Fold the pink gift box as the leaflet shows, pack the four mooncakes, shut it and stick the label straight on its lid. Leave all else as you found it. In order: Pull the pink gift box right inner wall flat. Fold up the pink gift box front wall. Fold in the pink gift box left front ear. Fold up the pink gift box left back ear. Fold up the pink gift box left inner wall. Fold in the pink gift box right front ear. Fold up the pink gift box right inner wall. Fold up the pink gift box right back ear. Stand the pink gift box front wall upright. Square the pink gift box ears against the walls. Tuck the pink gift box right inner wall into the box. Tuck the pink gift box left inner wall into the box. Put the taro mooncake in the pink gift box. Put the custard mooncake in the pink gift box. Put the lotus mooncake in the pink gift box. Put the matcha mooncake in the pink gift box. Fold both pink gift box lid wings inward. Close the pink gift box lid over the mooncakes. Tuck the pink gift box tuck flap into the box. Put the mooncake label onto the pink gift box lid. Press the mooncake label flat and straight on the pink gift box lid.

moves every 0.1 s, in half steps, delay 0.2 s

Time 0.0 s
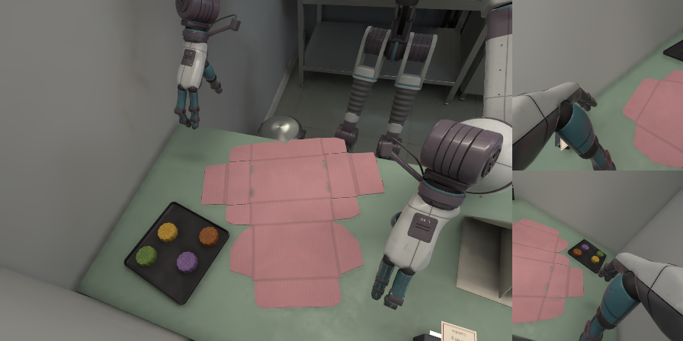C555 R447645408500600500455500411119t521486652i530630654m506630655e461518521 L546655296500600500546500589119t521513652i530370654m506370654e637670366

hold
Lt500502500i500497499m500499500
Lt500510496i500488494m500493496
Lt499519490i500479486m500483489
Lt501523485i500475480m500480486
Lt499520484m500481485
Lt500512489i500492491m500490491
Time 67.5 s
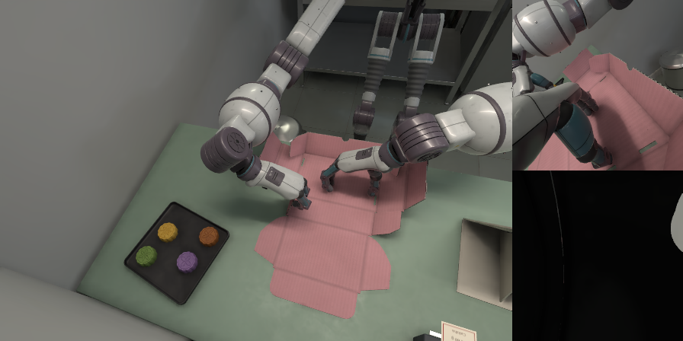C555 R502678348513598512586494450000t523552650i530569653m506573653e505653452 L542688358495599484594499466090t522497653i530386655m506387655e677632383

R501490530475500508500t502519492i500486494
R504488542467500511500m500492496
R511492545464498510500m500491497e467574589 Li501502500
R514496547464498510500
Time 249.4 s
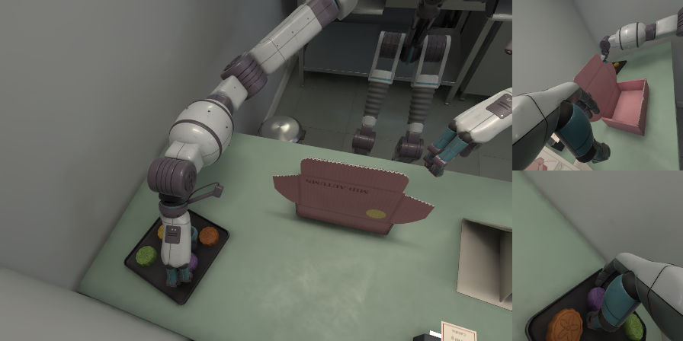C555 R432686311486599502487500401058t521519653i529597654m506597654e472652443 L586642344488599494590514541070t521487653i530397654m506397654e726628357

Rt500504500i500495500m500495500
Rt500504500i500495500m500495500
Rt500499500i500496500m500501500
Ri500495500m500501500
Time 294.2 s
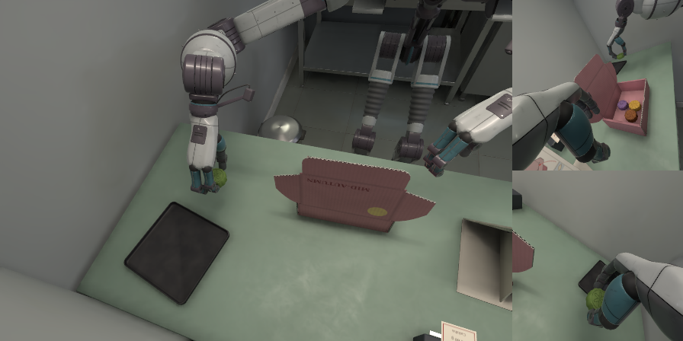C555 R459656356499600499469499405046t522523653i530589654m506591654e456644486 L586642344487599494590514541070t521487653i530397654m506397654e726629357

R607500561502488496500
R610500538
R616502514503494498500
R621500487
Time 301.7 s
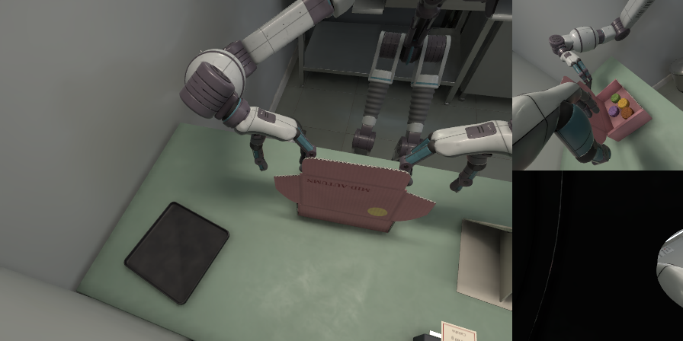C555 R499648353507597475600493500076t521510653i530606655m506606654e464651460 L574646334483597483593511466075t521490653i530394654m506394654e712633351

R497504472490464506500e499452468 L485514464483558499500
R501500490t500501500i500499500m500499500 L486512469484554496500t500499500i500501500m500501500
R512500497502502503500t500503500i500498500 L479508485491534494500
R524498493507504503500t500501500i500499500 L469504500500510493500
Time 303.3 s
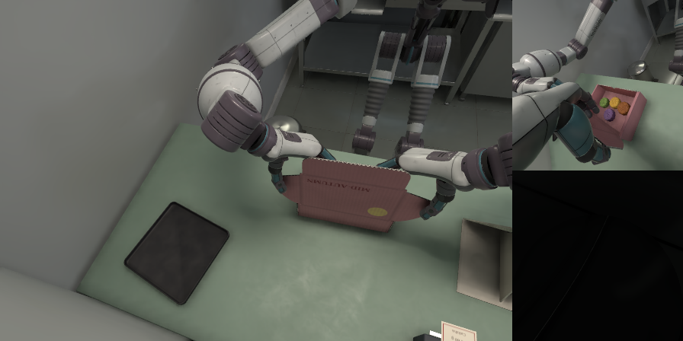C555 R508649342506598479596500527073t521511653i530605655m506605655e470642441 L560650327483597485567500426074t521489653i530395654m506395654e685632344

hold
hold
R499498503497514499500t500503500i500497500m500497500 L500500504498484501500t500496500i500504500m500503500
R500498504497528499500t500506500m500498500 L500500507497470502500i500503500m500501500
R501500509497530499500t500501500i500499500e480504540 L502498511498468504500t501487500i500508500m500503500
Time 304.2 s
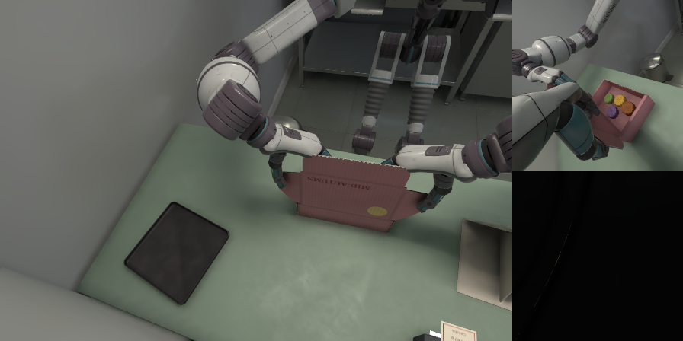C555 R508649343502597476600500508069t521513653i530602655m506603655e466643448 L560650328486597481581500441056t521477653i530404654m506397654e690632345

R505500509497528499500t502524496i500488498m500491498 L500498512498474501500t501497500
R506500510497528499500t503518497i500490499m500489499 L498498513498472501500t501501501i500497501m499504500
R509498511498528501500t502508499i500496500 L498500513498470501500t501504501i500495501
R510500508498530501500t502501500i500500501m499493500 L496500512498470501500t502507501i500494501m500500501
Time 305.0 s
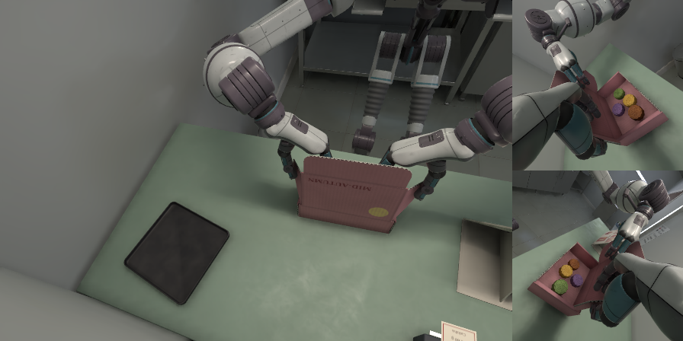C555 R510649347492597476595501470032t520534652i530584653m506589654e461644460 L560650333494597475597500476050t519477653i529408655m506406655e696629346

R514500503502534499500t502505499i500498500m500499500 L489500509502466499500t504474494i500514497m500507498
R514500501502532499500t503517496i500491498m500496498 L488500507502468499500t504475494i500514497m500508498
R512500500501528497500t504526493i500485496m500494497e495492510 L490500506501472502500t503480494i500512497m500508498
R503498501498508497500t504525493i500486496m500494498 L498496504500492504500t502487496i500509498m500507499
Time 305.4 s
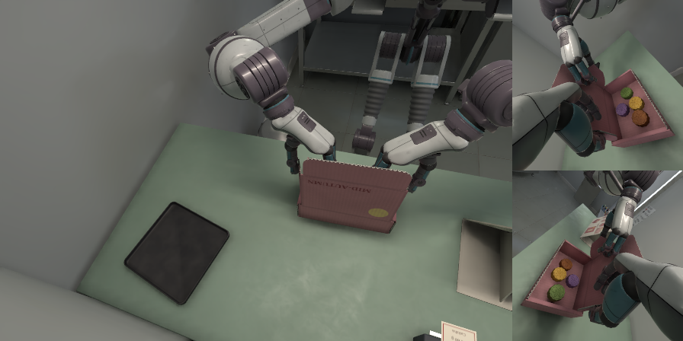C555 R513649348487597479585500448038t519528653i530586654m506588654e460644464 L559650335500597475600500500029t521463651i530418653m506410653e694627345

R495496503495488496500t503519494i500490497m500494499 L505494501499514505500t501491498i500506499m500506500
R493496504494476494500t502512497i500494499m500495500 L511496498498524508500t501494499m500504500
R492496502494476494500i500494499m500496500 L511496498498524508500t501496500i500503500m500503501
R497498502495484496500t501511497i499492498m500496500 L506498499499516505500t500498500
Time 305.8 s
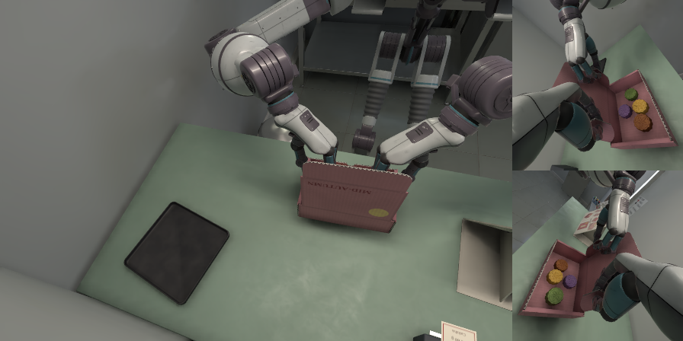C555 R514649348487597479581498442004t523552648i530571651m506580652e459643466 L558650336500597476600502507004t523448648i530429651m506419652e694628345

R498498501t501512496i499490497m500495500 L502498499t501496499
Rt501513495i499489496 Lt501492497i499505498m500501499
Rt502514495i500488496m500496499 Lt501494498i499503499
Rt502515494i500487496 Lt501492497i500505499
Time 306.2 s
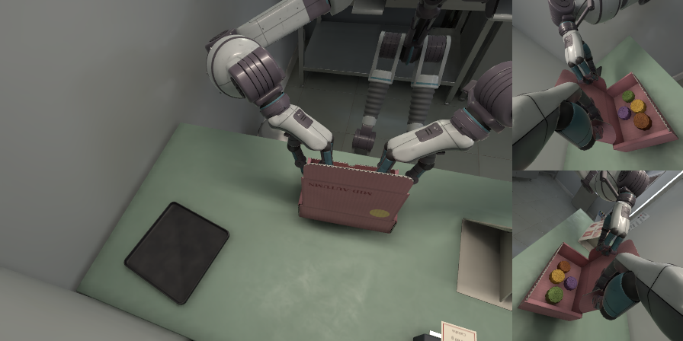C555 R513648348493597475587494452000t522553649i529571652m506575652e459644467 L559649335493597475600506495003t523449649i530429652m506422653e698630346

Rm500497499 Lt501490496i500506498m500501500
Rt502516493i500487495m500497499 Lt501489495i500507497
Rt502517494i500487495 Lt501485494i500511496m500505499
hold
Rt502518493i500486495m500497500
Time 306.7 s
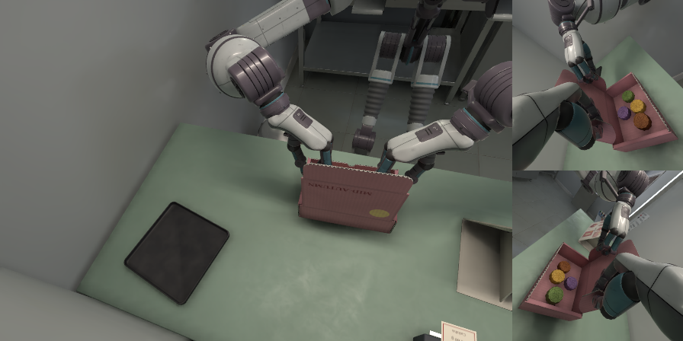C555 R513648348493597475587494452000t522552650i530569653m506573652e459644467 L559649335493597475600506495001t523448649i529429652m506424652e698630346

Lt502485494i499512496m500502500
R501504497t502518492i499484494m500496499 L500502500
R503508493500498500500 L502506496t502484494i500513496m500502500
R505514497497498502500 L504512500496498500500
R508518509486498504500 L506516510485498502500t502483494i500513495m500502500
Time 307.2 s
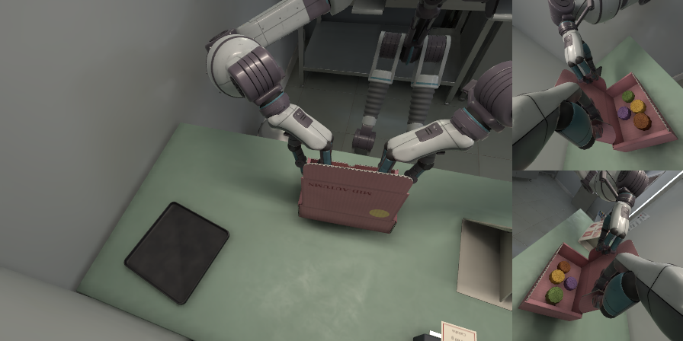C555 R513648348493597475587494452000t522553650i530569653m506572653e459644467 L559649335493597475600506495000t522448649i529430652m506428651e698630346

R508520521476500507500 L507520524475500506500t502482493i499513495m500503500
R507522531470500509500t502520492m500498500 L507522531469500507500i499514495
R507524531467500511500 L507524531467500508500
R508528528466500509500 L508526528467500508500t502481492i500515494m500504498e523522511
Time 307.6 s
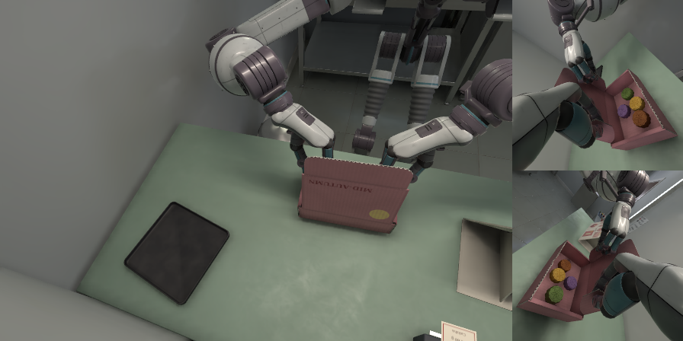C555 R514650350491594466588492453000t522552650i529570653m506571652e458646473 L560651337490594466600509496000t522447650i530430653m506428652e701631347

R507530526466498509500 L508530528466502509500e520526514
R508534528466498509500 L508532528463500509500
R508536528464500510500 L508536528463500509500
R507536526462500511500 L505536527463500509500
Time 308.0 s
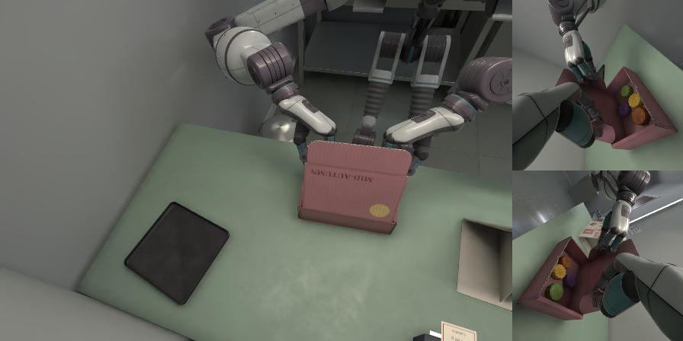C555 R516653356485582445588486455000t522553651i529570653m506571653e456647491 L562654343484582445599514493000t522448650i531431653m506428652e706636350

R506538525462498511500 L507538526461500510500
R507540524462498511500 L506538525461500510500
R505538520462500511500e506488564 L505538520463500509500
R506536517467500511500e508500551 L503536517466500509500
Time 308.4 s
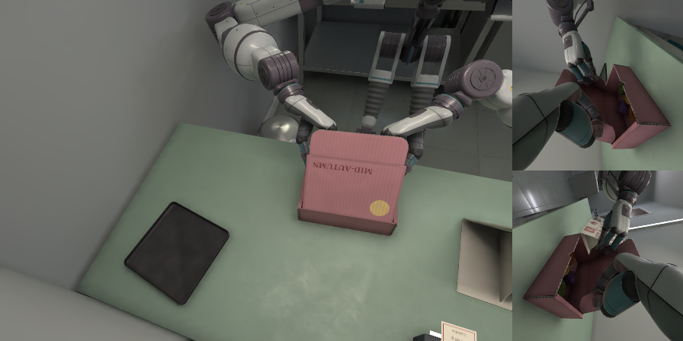C555 R517659360479564426589482459000t522553651i529570653m506572653e456644510 L563660348479564426598519489000t522448650i531431653m506428652e709647354

R507534515470498509500e514522543 L502534515469500507500
R507534512470498509500e523548538 L503534512469500507500
R505534511472500508500 L503532512471500506500
R504526510481500507500 L502524508480500505500t503480492m500503500
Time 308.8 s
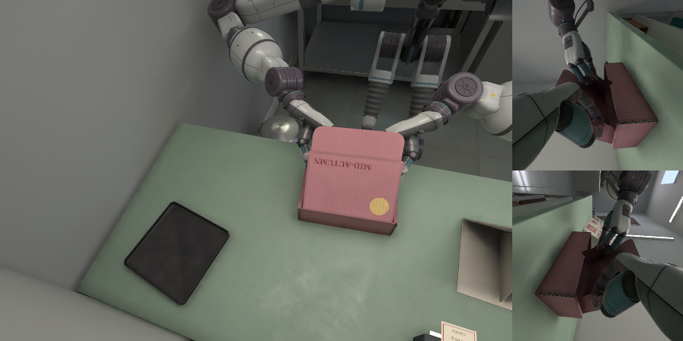C555 R518665364476543413591479464000t522553651i529570653m506571653e457644521 L564666351476543413596522484000t522448650i531431653m506428652e712660360

L500510504e502510508
hold
hold
Rt503520491i500483493m500498499 L500502500499500498500
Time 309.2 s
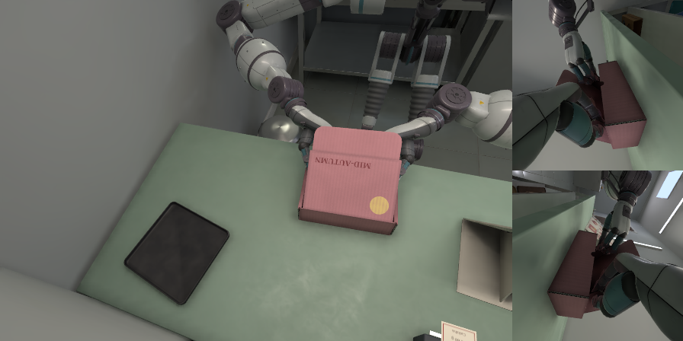C555 R518669365475530408592477468000t522552651i529570653m506571653e462654527 L564670352474530408595523481000t523448650i531431653m506428653e714667364

R499502498 L497502499 B499500500
R497502495 L495500496 B498501500
R495500491 L493500493 B496502500
R493500488 L491500489 B494502500
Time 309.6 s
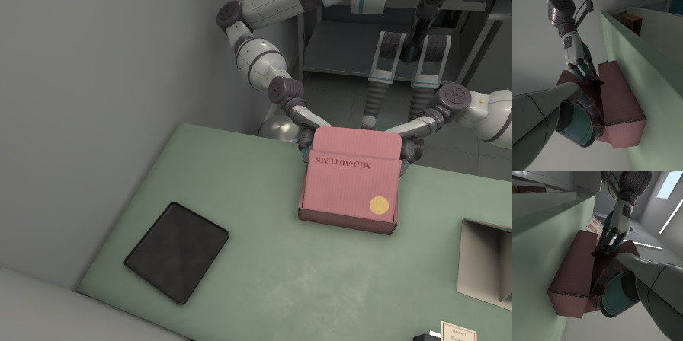C555 R518669365475529408592478467000t522552651i530570653m505571653e462654527 L564670352475529408596522481000t523448651i531431653m506429653e713666364

R492502486 L490502487 B492502500
R488502484 L486502485 B491503500
R484500482 L484500482 B489504500
R483500480 L483500480 B488505500
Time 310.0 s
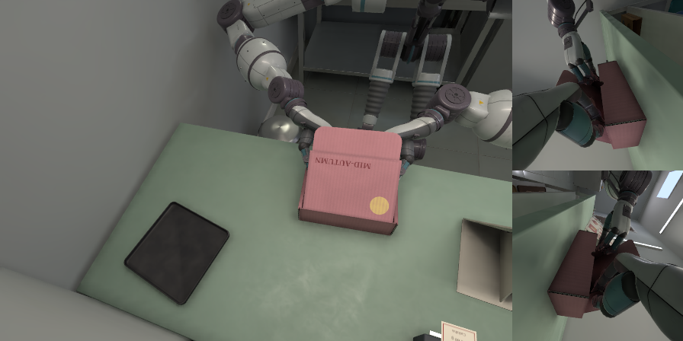C555 R518669365474529408592478467000t522552651i530570653m505572653e463653527 L564670352475529408596522481000t523448651i531431653m506429653e714666365

R484500477 L482500478 B487505500
R483500475 L481500476 B486505500
R480500475 L480500475t502481492m500502499e484492489 B485505500
R480500475 L477500474t501487495i498510496m500499500e484490489 B484505499
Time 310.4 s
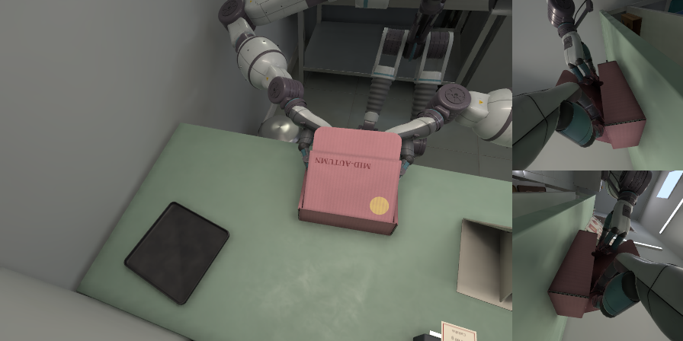C555 R518669365474529408592478467000t522552651i530570653m505572653e465651528 L564670352475529408596522481000t523448651i531431653m506429653e714666368

R480500475m501499500 L477500474t502485494i498512496m500501500e482492490 B484505499
R480500475 L477502474t502482492i499514495m500502499e483496492 B484506500
R480502475 L478502476t503479491i500516494m500503499e483496492 B484506500
R480500475 L480500475e483496492 B485506500
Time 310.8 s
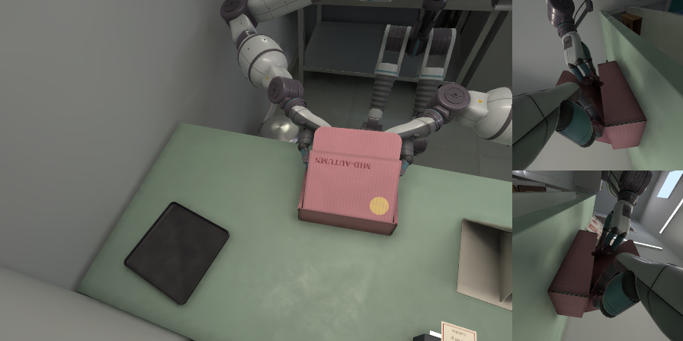C555 R518669365474529408592478467000t522553651i530569653m506572653e467649529 L564670352475529408596522481000t522448651i529430654m506428653e715665371

R481500476 L480500475t503478491i499517493m500504499e484496493 B485505500
R482502478 L481500477e484496493 B486505500
R483500480 L482500478e487496494 B487504500
R486502481 L484502482t503479491i500516494e487496494 B489504500
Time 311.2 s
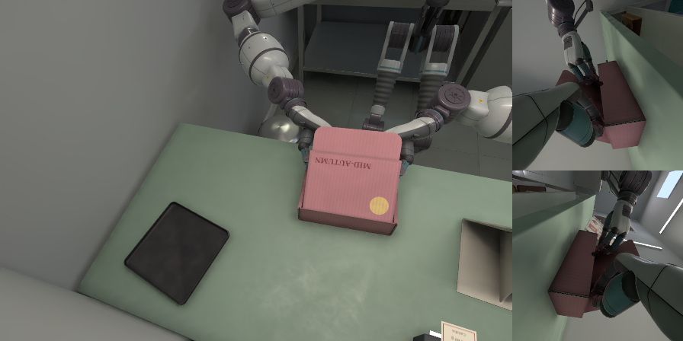C555 R518669365474529408592478467000t522553651i530569653m506572654e470646529 L564670352475529408596522481000t522447651i530430654m506429653e716664375

R487500482 L485500483t502485493i501513495m501501499 B490503500
R489502486 L487502487t503485494 B491503499
R490502487 L491500489t503483493i500514494m500502499 B493503500
R493500493 L491500494t503480491i499515493 B495502500
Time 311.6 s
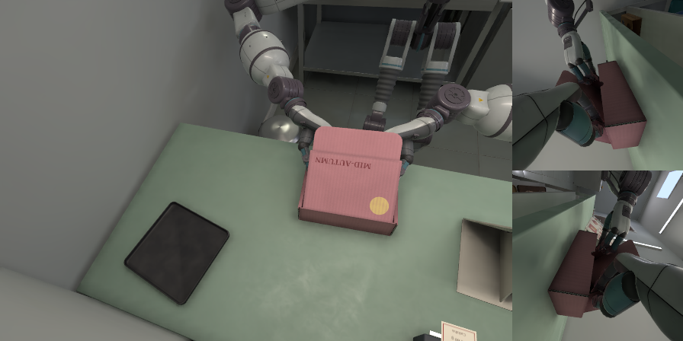C555 R518669365474529408592478467000t522553651i530569653m506572654e472643530 L564670352475529408596522481000t522447651i529430654m506429654e716664378

R497500495 L494500494t503477490i499517493m500504499 B497501500
hold
hold
hold
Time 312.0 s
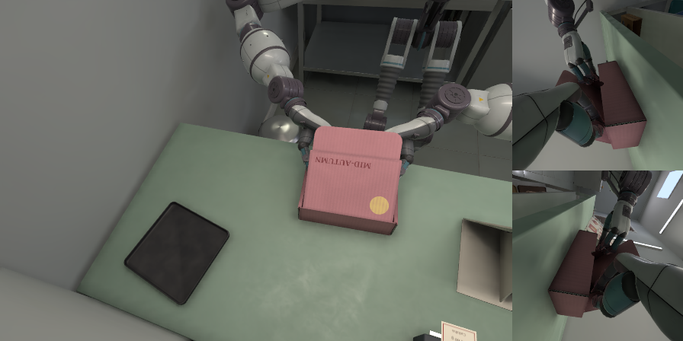C555 R518669365474529408592478467000t522553651i530569653m506572654e473641530 L564670352474529408596522481000t522448651i529431654m506429653e717663379

hold
R500500500t503517493i499485494
Rt501507498i500494498m500499500
Rt500499500i501500500m500501500
Ri500501500
Rm500501500
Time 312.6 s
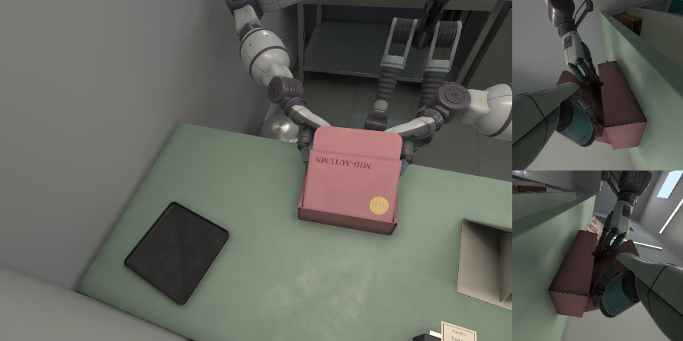C555 R518669365474529408592478467000t522552651i530570654m506573654e473641530 L564670352474529408595522481000t522447651i529430654m506429654e717663379

Rt500500499i500501500m500501500
Rt500499500i500503500m500503500
Rt500492500i500507500m500506500
Rt500485501i500511500m500510500
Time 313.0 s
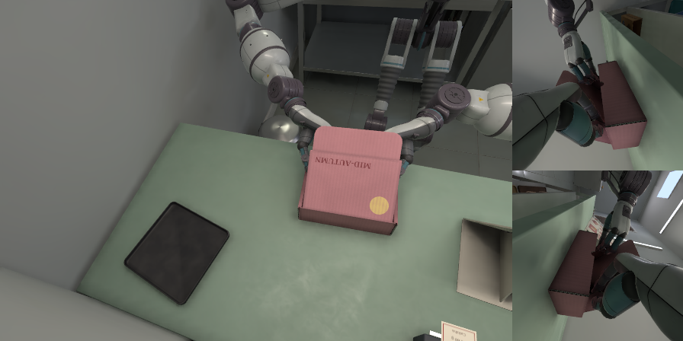C555 R518669365474529408592478467003t522550651i530571654m506574654e473641530 L564670352474529408595522481000t522447651i529430654m506429654e717663379

Rt500481502i500510501
Rt500484501
Rt500495501
Rt500502500
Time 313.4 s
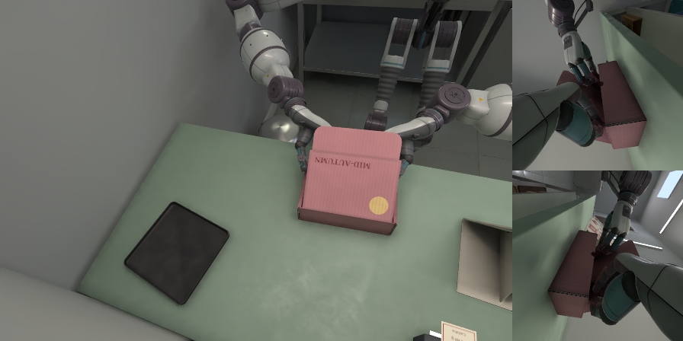C555 R518669365474529408592478467027t522535652i530582654m506583654e473641530 L564670352474529408595522481000t522447651i529430654m506429654e717663379

hold
hold
R501496506502500499500
R504492514506500499500
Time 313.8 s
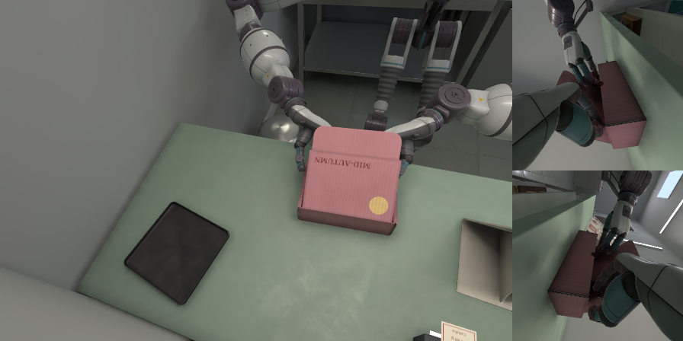C555 R518669365474529408592478467033t522531653i530584655m506584654e473641530 L564670352474529408595522480000t522447651i529430654m506429654e717663379

R506488522510498496500 L500500500
R505486523510498496500
R505488523510498496500 Lt503482492i500514494m500501499
R507490524511498498500 Lt502485494i500512496m500500499
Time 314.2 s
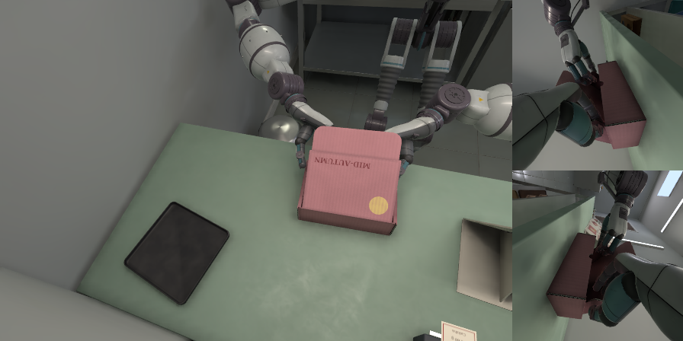C555 R519668368475533409592478467033t522531653i530584655m506584654e472636532 L564670352474529408596522481000t522447651i529430654m506429654e717663379

R505488523511500498500
R506488525510500496500
R514480545e502470538 Lt503485494m500503499
R519466568t500498500i500502500m499502500e508472566
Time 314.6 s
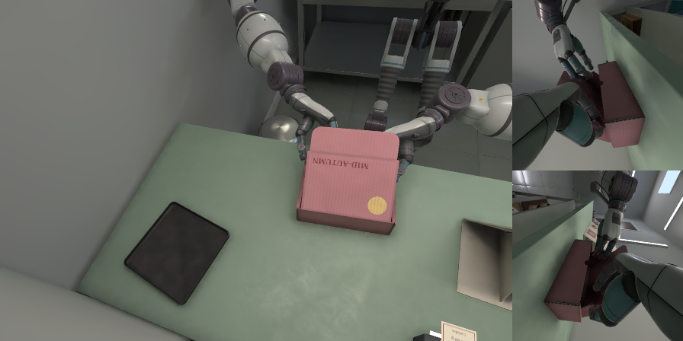C555 R519666373476540411592479466033t522531653i530584655m506584654e471626534 L564670352474529408595522480000t521448651i529431654m506426654e717663379

R513472560505500497500t500495500i500506500m499505500e507472554 Lt504482493i500513495m500504499
R501480525507500493500t500492500i500509500m500508500e501476521 Lt504480491i500515493m500505498
R493492500510502489500t500491500i500509500m500509500e498486501
R491498494510502489500e496492498 Lt503485494i500511496m500503499
